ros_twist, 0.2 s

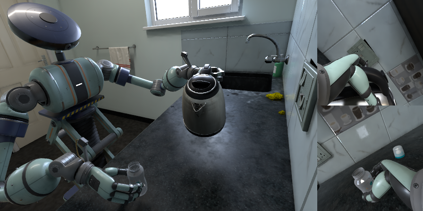R 584 -204 49, 46 75 -48, 85 -53 0, 45, tips 16 15 125, 21 75 126, 4 75 126, -12 72 122. L 730 129 281, 40 -92 0, -92 -40 1, 53, tips 17 25 118, 21 -44 83, 5 -41 71, -10 -36 62. Camera 884 -471 481, -50 75 -43, 85 51 -11

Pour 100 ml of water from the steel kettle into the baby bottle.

right_twist: {linear: {x: 0.000, y: 0.000, z: 0.000}, angular: {x: 0.00, y: 0.00, z: 0.00}}
right_gripper: {position: 0.042}
right_thumb: {thumb_x: 0.000, thumb_y: 0.000, thumb_z: 0.000}
right_index: {index_x: 0.000, index_y: 0.000, index_z: 0.000}
right_middle: {middle_x: 0.000, middle_y: 0.000, middle_z: 0.000}
right_ring: {ring_x: 0.000, ring_y: 0.000, ring_z: 0.000}
left_twist: {linear: {x: -0.138, y: -0.189, z: -0.024}, angular: {x: 0.39, y: 0.06, z: -0.10}}
left_gripper: {position: 0.052}
left_thumb: {thumb_x: 0.000, thumb_y: 0.000, thumb_z: 0.000}
left_index: {index_x: 0.000, index_y: 0.000, index_z: 0.000}
left_middle: {middle_x: 0.000, middle_y: 0.000, middle_z: 0.000}
left_ring: {ring_x: 0.000, ring_y: 0.000, ring_z: 0.000}
